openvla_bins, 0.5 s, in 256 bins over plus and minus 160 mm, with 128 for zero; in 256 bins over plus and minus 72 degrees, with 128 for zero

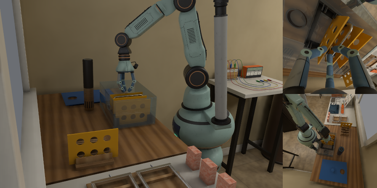R -81 -25 1274, 4 99 16, 36 13 -92, 18, tips 0 -17 147, 15 9 147, -15 8 147. Base. Camera 553, 4 -94 -33

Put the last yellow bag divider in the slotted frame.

117 114 63 130 128 129 41 128 127 128 130 129 128 128 128 128 128 128 128
